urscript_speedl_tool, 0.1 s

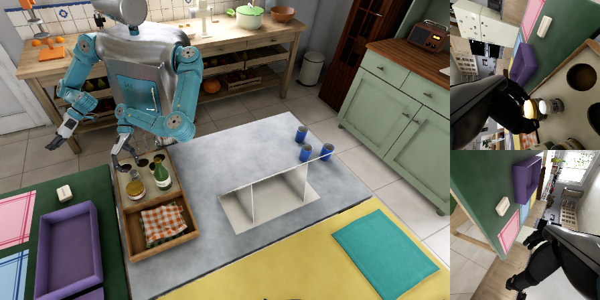R -741 757 763, -83 55 -10, 12 0 -99, 78, tips 15 0 125, 22 93 126, 4 94 126. L -390 801 658, 44 82 -36, 63 1 78, 45, tips 15 -17 124, 21 -77 125, 4 -77 125. Base. Camera 928, 1 73 69, 100 -2 0

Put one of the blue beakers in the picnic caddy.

speedl(in_tool([0.000, 0.000, 0.000, 0.00, 0.00, 0.00]), a=5) # right
rq_move(48) # right
set_thumb([0.000, 0.000, 0.000]) # right
set_index([0.000, 0.000, 0.000]) # right
set_middle([0.000, 0.000, 0.000]) # right
speedl(in_tool([-0.016, 0.005, -0.022, 0.35, -0.01, 0.54]), a=5) # left
rq_move(135) # left
set_thumb([0.000, 0.000, 0.000]) # left
set_index([0.000, 0.000, 0.000]) # left
set_middle([0.000, 0.000, 0.000]) # left
set_base([0.000, 0.000, 0.00])
